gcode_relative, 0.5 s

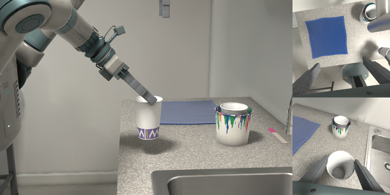R 571 -136 185, 69 14 -71, 21 -98 1, 78. L 650 183 412, 0 0 -100, 0 -100 0, 128. Camera 514 -1240 475, 5 97 -26, 100 -5 -1

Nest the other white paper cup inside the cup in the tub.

T1 G91 G1 X83.3 Y24.6 Z52.3 A-0.1 B-0.3 C1.0 S76.5
T2 G91 G1 X0.4 Y0.1 Z-0.3
